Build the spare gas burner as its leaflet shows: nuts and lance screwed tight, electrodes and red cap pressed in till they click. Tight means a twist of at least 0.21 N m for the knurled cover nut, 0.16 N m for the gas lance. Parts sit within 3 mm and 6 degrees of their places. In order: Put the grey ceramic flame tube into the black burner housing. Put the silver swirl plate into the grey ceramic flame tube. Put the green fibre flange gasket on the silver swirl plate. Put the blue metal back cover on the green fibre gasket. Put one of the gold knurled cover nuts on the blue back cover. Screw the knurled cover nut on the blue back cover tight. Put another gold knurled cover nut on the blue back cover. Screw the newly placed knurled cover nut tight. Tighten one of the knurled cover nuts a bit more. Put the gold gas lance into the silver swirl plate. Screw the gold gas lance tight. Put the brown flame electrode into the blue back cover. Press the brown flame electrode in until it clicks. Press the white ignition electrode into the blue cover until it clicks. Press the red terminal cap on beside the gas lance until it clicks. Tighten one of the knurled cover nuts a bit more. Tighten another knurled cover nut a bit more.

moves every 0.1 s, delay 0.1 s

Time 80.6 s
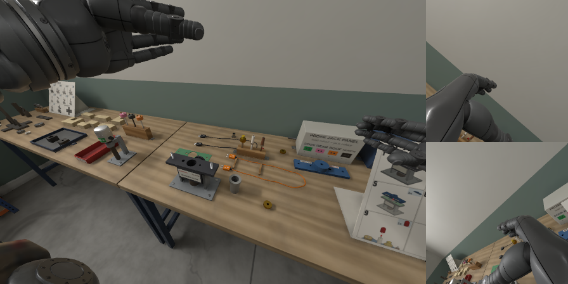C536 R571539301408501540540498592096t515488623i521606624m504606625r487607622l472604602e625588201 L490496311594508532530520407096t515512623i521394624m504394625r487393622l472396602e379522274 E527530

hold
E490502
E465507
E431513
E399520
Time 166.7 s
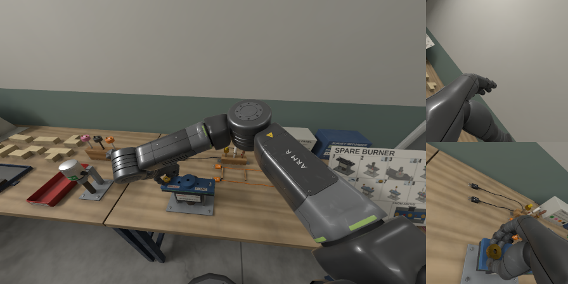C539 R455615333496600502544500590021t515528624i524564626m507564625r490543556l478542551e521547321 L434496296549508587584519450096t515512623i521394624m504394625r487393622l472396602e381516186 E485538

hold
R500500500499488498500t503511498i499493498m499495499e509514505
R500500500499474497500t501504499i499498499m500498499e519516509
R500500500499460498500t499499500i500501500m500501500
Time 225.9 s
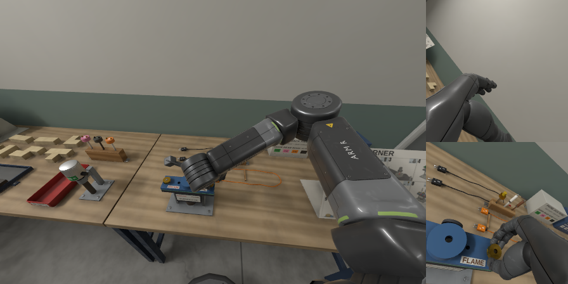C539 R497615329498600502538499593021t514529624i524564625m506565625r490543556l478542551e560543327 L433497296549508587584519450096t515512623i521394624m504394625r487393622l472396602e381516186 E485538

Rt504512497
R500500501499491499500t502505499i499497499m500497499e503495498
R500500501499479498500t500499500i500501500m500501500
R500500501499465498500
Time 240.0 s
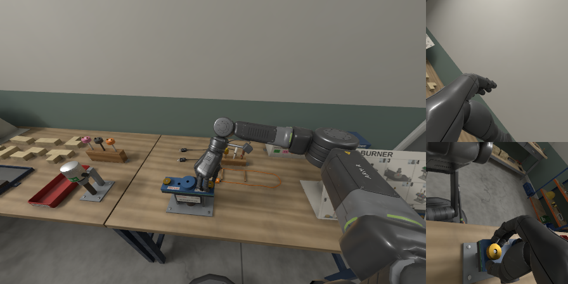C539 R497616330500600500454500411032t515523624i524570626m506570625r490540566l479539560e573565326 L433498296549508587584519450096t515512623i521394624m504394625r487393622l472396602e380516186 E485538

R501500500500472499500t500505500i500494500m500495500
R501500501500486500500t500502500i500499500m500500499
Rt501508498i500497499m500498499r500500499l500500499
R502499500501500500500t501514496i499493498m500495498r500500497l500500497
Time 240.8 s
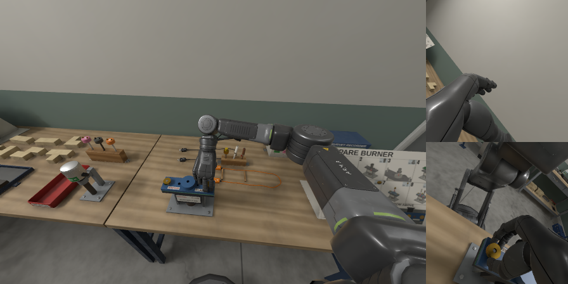C539 R497617330500600500486500401021t515529624i524566625m506564624r490540563l479539557e567565327 L433498296549508587584519450096t515512623i521394624m504394625r487393622l472396602e381516186 E485538

R502499500500527500500t502511497i499492498m500496499r500500497l501501498
R502499500500540500500r500500497l500500498
R502500499500548500500t503512497i498492498l500500498e542498487
R502499499500552501500t504514496i498491498m500495498r500501497l500500498
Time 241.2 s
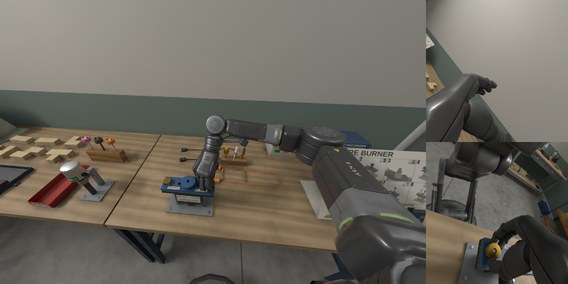C539 R497616330501600500444501417021t514529624i525565625m506564624r490540559l479540554e580564323 L433498296549508587584519450096t515512623i521394624m504394625r487393622l472396602e380517186 E485538

R501499499500552501500t504517496m500494498l500501498
R501500499500550501500t505517495e533489484
R501500499500546500500i498491497r500501499l500501499
R500499499500543500500t505515496m499495498l500501499
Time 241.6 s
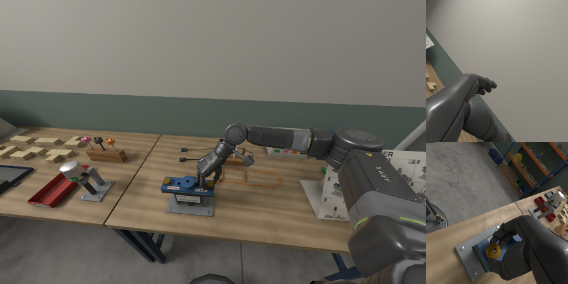C539 R497617330501600500406501466020t514529624i524565626m506563624r490541557l478541552e591562318 L433498296549508587584519450096t515512623i521394624m504394625r487393622l472396602e380516186 E485538

R500500498500540501500t504513496i498492497m499496498r500501499
R500500498500539501500t504512497i499492498r499501499e507501495
R500500498500539500500t504513497
R499499499500541500500t505516495i499490497m500495498r500501500
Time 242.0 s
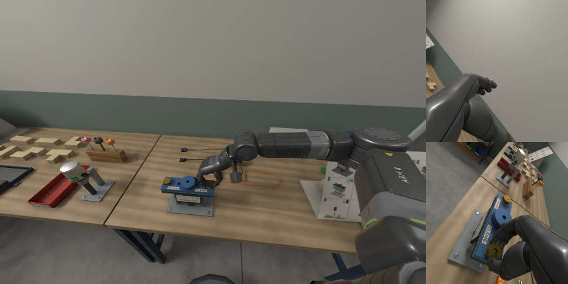C539 R497617330500600499403500525021t514529624i524565625m505564624r490542556l478542551e597559315 L433498296549508587584519450096t515512623i521394624m504394625r487393622l472396602e380517187 E485538

R499500499501544500500t505517495i498490497m500494498
R498500499501548500500t505516495
R498499499500551500500
R498499500500552500500e453509521
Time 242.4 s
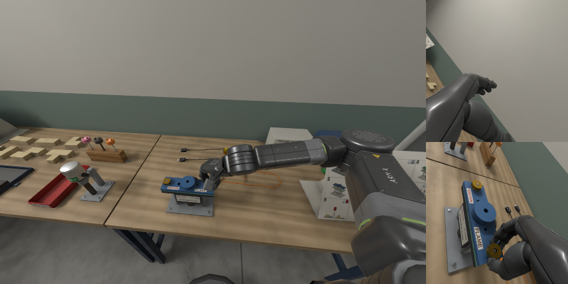C539 R497617330500600499444500583020t514529624i524565625m505563624r490543556l478542551e588564320 L433498296549508587584519450096t515512623i521394624m504394625r487393622l472396602e380517187 E485538

R498499500501552499500
R498499500501552499500t505514497i499492498m501496499e443500518
R498499500500545499500t502506499i499497500m500499500e449488513
R498499501500534499500t499500500i500501500m500501500e463480509
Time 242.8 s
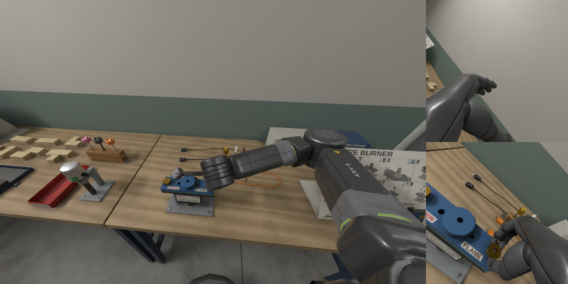C539 R497617330499600499506501600020t514529624i524565625m505563624r490543556l478542551e572566326 L433498296549508587584519450096t515512623i521394624m504394625r487393622l472396602e380516187 E485538

R498499501501512499500t500499500i500501500
R499500501501488499500t501498500i500502500m500501500e507487500
R500500501500468500500t502498500i500503500m500502500
R501499501499455500500t501497500i500503500m500503500
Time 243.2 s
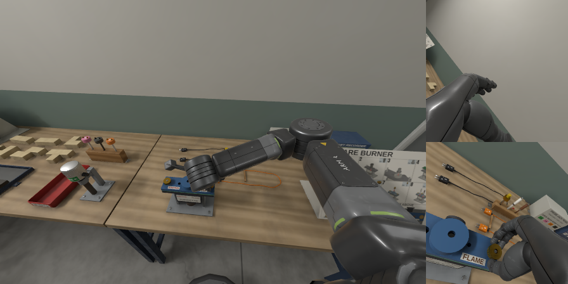C539 R497617330500600500525500597025t513527624i524567626m505566625r490543556l478542551e566559328 L433498296549508587584519450096t515512623i521394624m504394625r487393622l472396602e381516187 E485538

R502499500500450500500m500503499
R502499500500448500500m500502500r500500501l500500501e551492481
R501500500500449500500t501499500i500501500r500499502l501498503
R501499501500450500500m501501501r500498506l501497504
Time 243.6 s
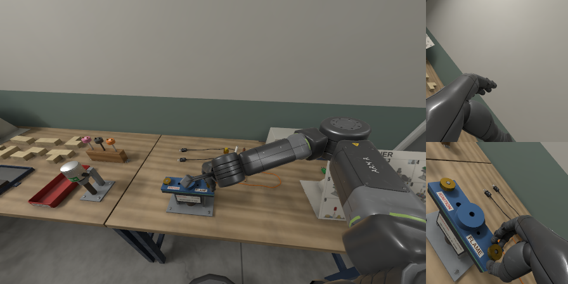C539 R497617330501600500451501587030t514524624i524570626m505569624r490543557l478542551e588556321 L433499296549508587584519450096t515512623i521394624m504394625r487393622l472396602e380517187 E485538

R501500501500453501500r500499504l500499503e526491485
R501499502500459501500l500499502
R500500501500462501500r500500502l500500502
R500499501500464500500
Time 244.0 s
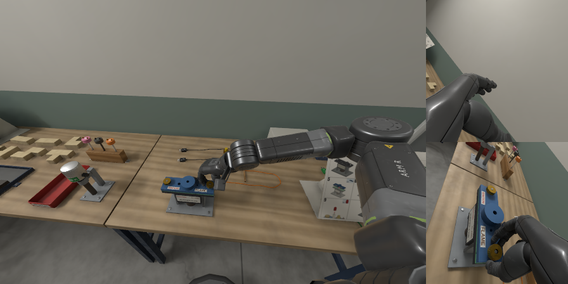C539 R497617330501600500408501540032t515524624i524570626m506570625r490541561l478540555e596551316 L433498296549508587584519450096t515512623i521394624m504394625r487393622l472396602e380516187 E485538

R500500502500464500500r500500502l500500502
R499499502500464500500m500501500r500500502e493518505
R499499501499460500500l500500502e489535507
R501500500499455500500r500500502
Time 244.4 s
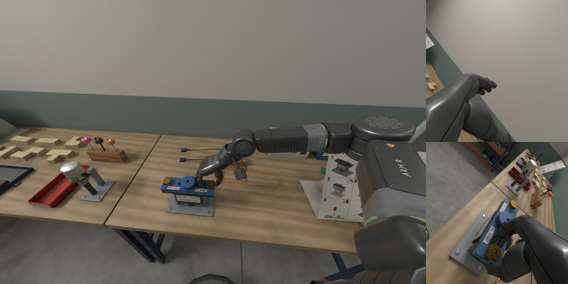C539 R497617330501600501400501496032t515524624i524570626m506570625r490541563l478540557e595553317 L433498296549508587584519450096t515512623i521394624m504394625r487393622l472396602e380516187 E485538

R501500500500451501500
R500500500500449500500r500499501l501500501
R499500500500448500500r500499501
R499500500500448500500t500502500i500497500m500498500e456501515
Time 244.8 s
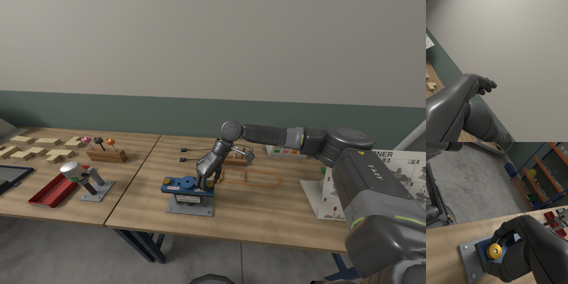C539 R497617330500600500425500434032t515524624i524570626m506571625r490541565l478540559e584563322 L433498296549508587584519450096t515512623i521394624m504394625r487393622l472396602e380516187 E485538

R500500500500456500500t500505500i500494500m500495500
R501499500500465499500
R501499500501480499500t500505500i500496500m500495500
R501499500501492500500t501504499i500497499m500499499
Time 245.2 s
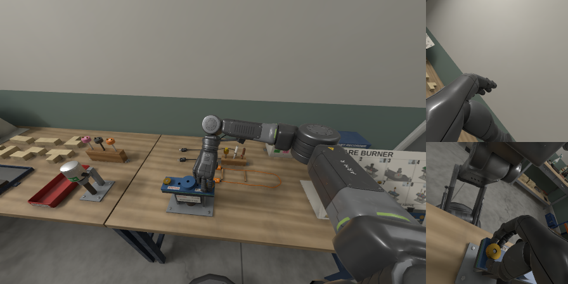C539 R497617330500600499483499401025t515526625i524566626m506566625r490540566l479539559e567564327 L433498296549508587584519450096t515512623i521394624m504394625r487393622l472396602e381516186 E485538

Rt501511497i499494498m500497498r500500498l500500498
Rt502517495i499490497m500494497r500500497
Rt501517495l501500497
Rt502518495i498489497m500493498r500500497
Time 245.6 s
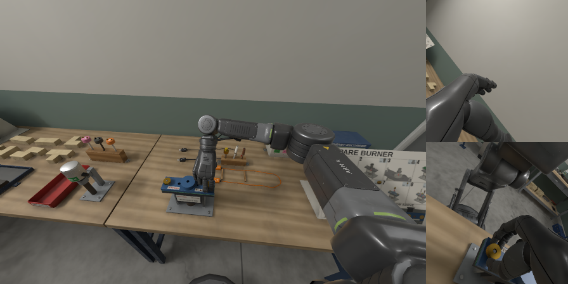C539 R497617330500600500486500401022t515528624i524565625m506565624r490540564l479540558e567564327 L433498296549508587584519450096t515512623i521394624m504394625r487393622l472396602e380516186 E485538

Ri498489497r500500497l501500498
Rl500500498
R502499500r500500497l500500498
hold
Rt502516495i499490497m499494498r500500497l500501498
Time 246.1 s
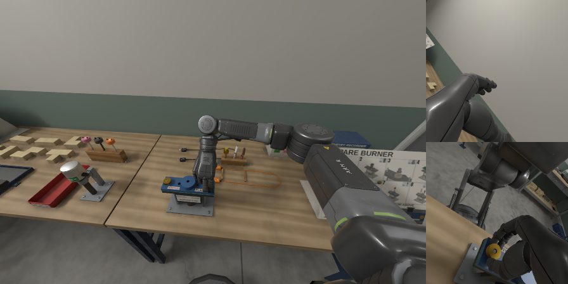C539 R497617330500600500486500401021t515529624i524565626m506564624r491540559l479540554e567564327 L433498296549508587584519450096t515512623i521394624m504394625r487393622l472396602e381516186 E485538

Rm499495498r499501498l500501498
R501499500500504500500t502515496
R501499500500514500500i498491497r499501499l500501498
R502499500500527500500r500501499e523499495
R502499500500540500500t503513497i498492498m500497499
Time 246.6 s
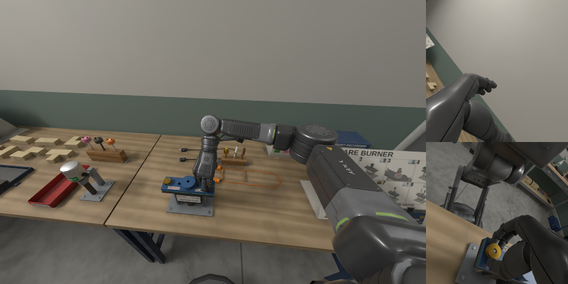C539 R497617330500600500467500406020t513529624i524565625m506564624r490541557l478541551e572564326 L433498296549508587584519450096t515512623i521394624m504394625r487393622l472396602e381516186 E485538

R502499500500548500500t504510497i499493498r500501499
R502499500500551501500t504513497i498492498m500496499r500501499e544495484
R501499499500552501500t504514496i498491497
R501499499500550501500t504515496i498490497m500495498r500502499
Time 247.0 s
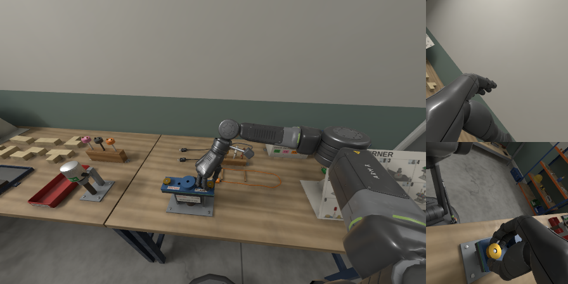C539 R497617330501600500413501451021t513529624i524565625m506564624r490542556l478541551e589562320 L433498296549508587584519450096t515512623i521394624m504394625r487393622l472396602e380516186 E485538

R501499499500547501500
R501499499500544500500
R500499499500540500500
R500499498500539500500e508504495
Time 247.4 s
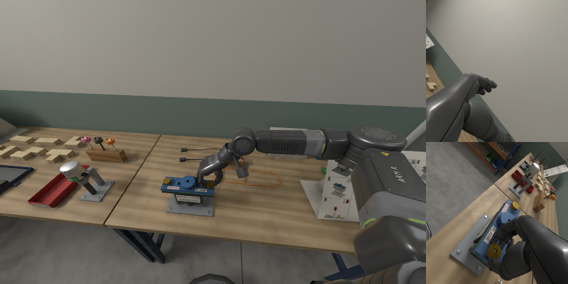C539 R497617330501600500400501505020t513529624i524565625m506564624r490543556l478541551e596559316 L433498296549508587584519450096t515512623i521394624m504394625r487393622l472396602e380516186 E485538

R500499499500541500500
R500499499501544500500t506515495m500494498
R499499499501547500500
R499499499501550500500
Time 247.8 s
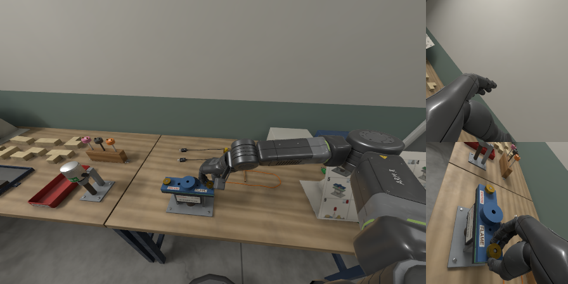C539 R497617330500600499426501567020t514529624i524565625m505564624r490543556l478541551e594563317 L433498296549508587584519450096t515512623i521394624m504394625r487393622l472396602e380517187 E485538

R499499499500552500500t505516496i498489497
R499499500500553500500t504517495i498488497
R498499500501553500500e445510519
R498499500501550499500t503513497i499491498m500496499e445492518
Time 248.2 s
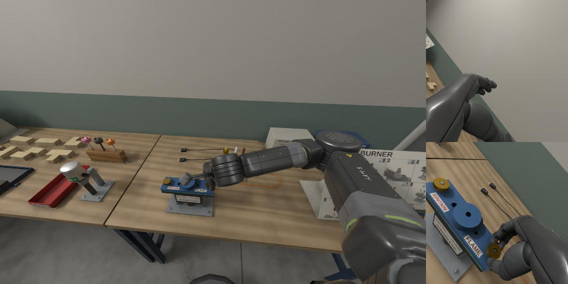C539 R497617330499600499482501598020t514529624i524565626m505563624r490543556l478541551e582567322 L433498296549508587584519450096t515512623i521394624m504394625r487393622l472396602e380516187 E485538

R499499500501542499500t502505499i500497499m500499500e454479514
R499498500500531499500t501500500i500501500m500501500e467477509
R499499501500507499500t501499500i500502500m500501500
R500499501500484499500t501498500i499502500m500502500
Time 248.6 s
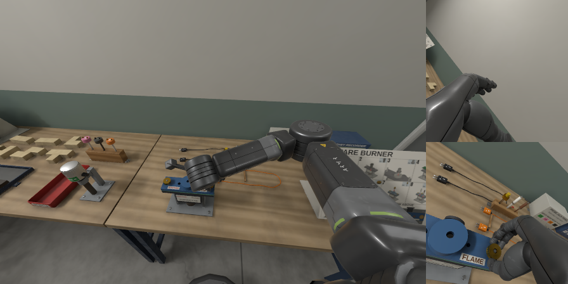C539 R497617330500600500532500595024t513527624i524566626m505566625r490543556l478541551e565561328 L433498296549508587584519450096t515512623i521394624m504394625r487393622l472396602e381516187 E485538

R501499501500465499500t501498500i500503500m500502500e530490494
R502500500500454500500t501497500i500504500m500503500
R502500500500449500500e550490484
R502500500500448500500r500498504l500500502
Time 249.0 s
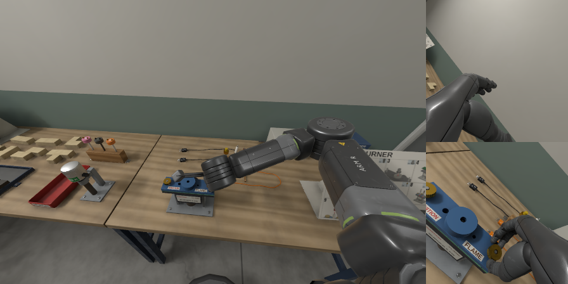C539 R497617330501600500473500596030t514524624i524570626m505569625r490543556l478541551e580557324 L433499296549508587584519450096t515512623i521394624m504394625r487393622l472396602e380517187 E485538

R501499501500448500500m501501500l500499503
R501499501500450501500r500498507l501498506e536490481
R500499501499455501500m501501500l500498505
R500499501499460500500l500500503
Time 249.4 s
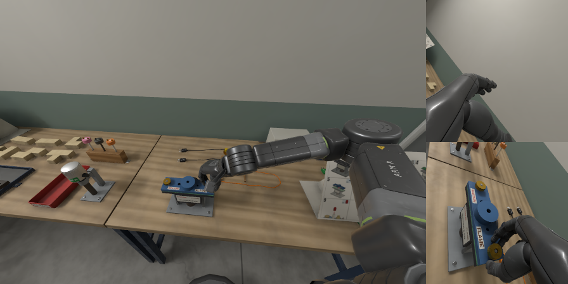C539 R497618330501600500417501556031t514524624i524571626m506570625r490541562l479539556e595554317 L433499296549508587584519450096t515512623i521394624m504394625r487393622l472396602e380517187 E485538

R500500501500462500500r500500502l500500502
R500499502500464501500r500500502
R500499502500465501500l500500502
R500499501500463501500r500500502e495522504
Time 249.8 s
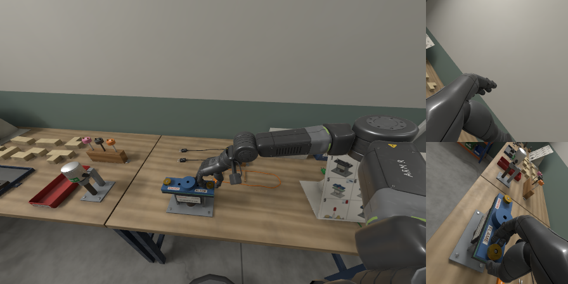C539 R497617330500600500400500507032t514524624i524571626m506570625r490541565l478539558e595552317 L433499296549508587584519450096t515512623i521394624m504394625r487393622l472396602e380517187 E485538

R500500500500458500500r500499501e489538507
R501501500500454500500r500499501l501499501
R500500501500451500500
R499499500500449500500
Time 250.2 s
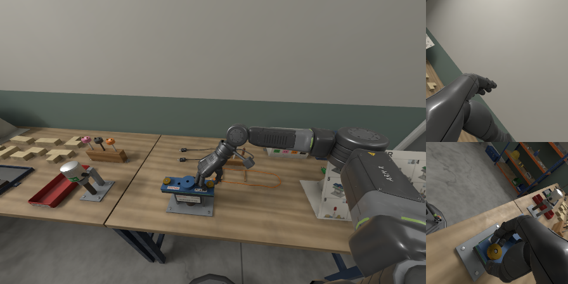C539 R497617330500600500416500446032t514524624i524571626m506570625r490540566l479539560e587563321 L433498296549508587584520450096t515512623i521394624m504394625r487393622l472396602e380516187 E485538

R499499500500448500500e456505517
R500499500500449500500t501502500i500496499m500498500
R500500500500458499500t501505500i500493499m500496500
R501500500500468499500m500496500e471496507
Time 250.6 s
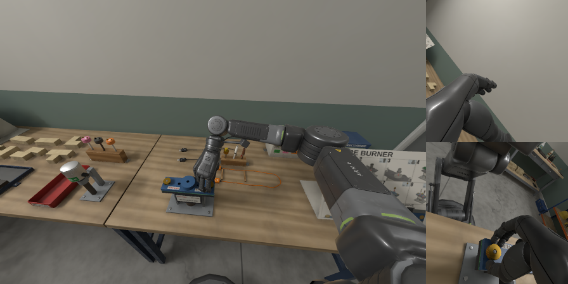C539 R497617330499600500464499407030t515525624i524569625m506569625r490540566l479539560e575565325 L433498296549508587584519450096t515512623i521394624m504394625r487393622l472396602e381516186 E485538

R501500501501482500500t500499500m500496500
R501499501501494500500t500503499i499500500m500499500
Rt500509498i499496499m500497499r500501498l500501498
Rt501513497i499495499m500496498r500500497l501500497
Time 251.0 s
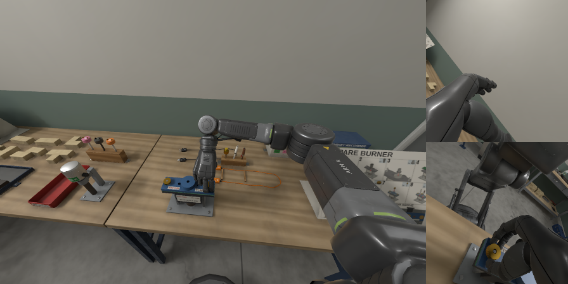C539 R497617330500600500486500401024t515527624i524566625m506565625r490540566l479539559e567564327 L433498296549508587584519450096t515512623i521394624m504394625r487393622l472396602e380516187 E485538

R501500500i499494498
Rt501511497i499493498m500495498r500500497l501500497
R501499500500506500500r500500497
R501499500500517500500l500500497
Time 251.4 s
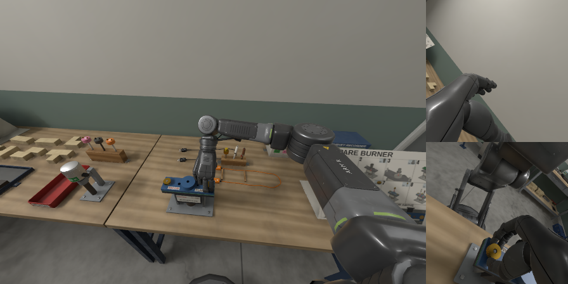C539 R497617330500600500485500401022t515529624i524565625m507565624r490540562l480539556e567564327 L433498296549508587584519450096t515512623i521394624m504394625r487393622l472396602e380516186 E485538

R501500500500530500500r500500497l500500498
R501500500500542500500e537499490
R501500500500550500500r500500497l500501498
R501499500500551501500t502512497m499495499r499501498
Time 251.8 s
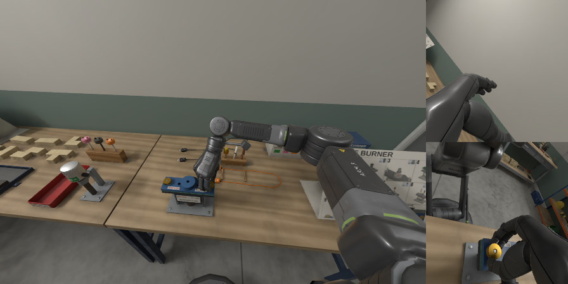C539 R497617330501600500434501425022t514528624i524565625m507565624r491540559l479539553e581564323 L433498296549508587584519450096t515512623i521394624m504394625r487393622l472396602e380517186 E485538

R501500500500550501500t503514496i499492498m499494498e539492483
R501500500500549501500t503516496i498491498m499493498r499501499l500501499
R501500500500546500500t503517495r500501499
R500500500500542500500l500501499
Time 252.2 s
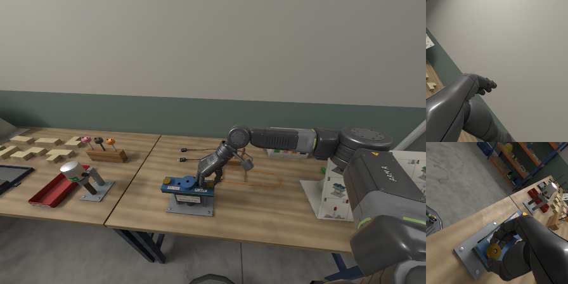C539 R497617330501600500401501486021t515529624i524565625m506564625r490541557l479541552e595560317 L433498296549508587584519450096t515512623i521394624m504394625r487393622l472396602e380516187 E485538

R500500500500540501500i499490497r500501499l500501499
R500500499500540501500e507508495
R500500500499542500500
R500500500499544500500r500502499
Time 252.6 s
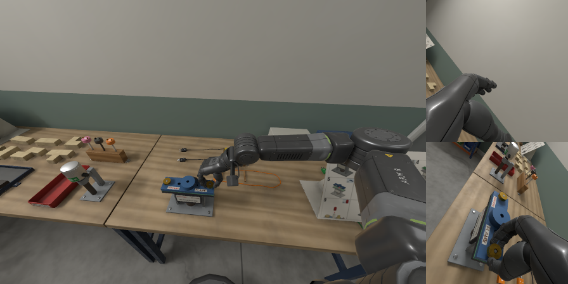C539 R497617330500600500410500543020t514529624i524565625m506565625r490542556l478542551e597561315 L433498296549508587584519450096t515512623i521394624m504394625r487393622l472396602e380517187 E485538

R500500500500547500500
R499500500500551499500
R499500500500553499500
R500500501500553499500
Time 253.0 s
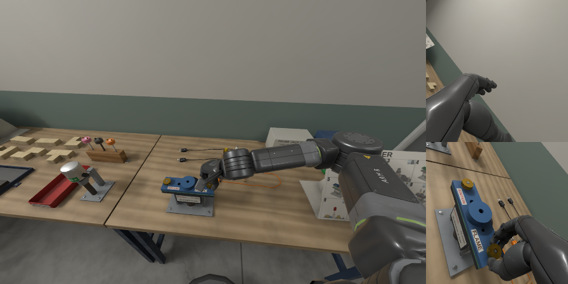C539 R497617330500600499458500591020t514529624i524565625m506565625r490543556l478542551e586566321 L433498296549508587584519450096t515512623i521394624m504394625r487393622l472396602e380517187 E485538

R500500501500552499500e447506519
R499500500500549499500t503511497i499494498m500495498e447490517
R500499500500541499500t501503500i500499500m500499500e454480512
R500499501500526499500t500499500i500501500m500501500e471480507
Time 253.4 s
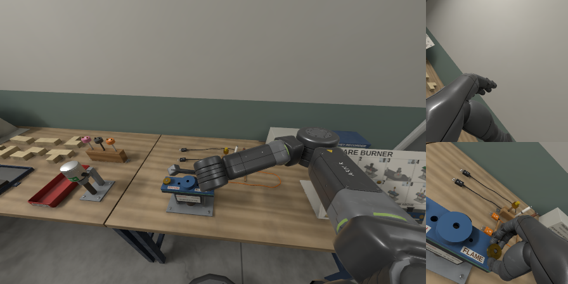C539 R497617330499600500519500598021t514529624i524565625m506565625r490543556l478542551e571566326 L433498296549508587584519450096t515512623i521394624m504394625r487393622l472396602e380516187 E485538

R501500501500503499500t500499500i500501500m500501500
R501500501499480499500t501499500i500502500m500502500
R502500501499462499500t501498500i500503500m500503500e535487493
R502500500500453499500t500497500i500503500
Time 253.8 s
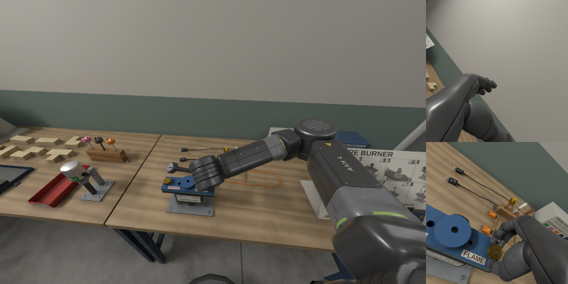C539 R497617330500600500505500600026t514526624i525567625m506568625r490543556l478542551e572559326 L433498296549508587584519450096t515512623i521394624m504394625r487393622l472396602e381516187 E485538

R502499500500449499500
R501499500500448500500m500501500r500499501l500500501e549492480
R501499501500449500500t501499500i500501500r500498504l500498504
R501500501500450500500i499501500r500499503l500499503
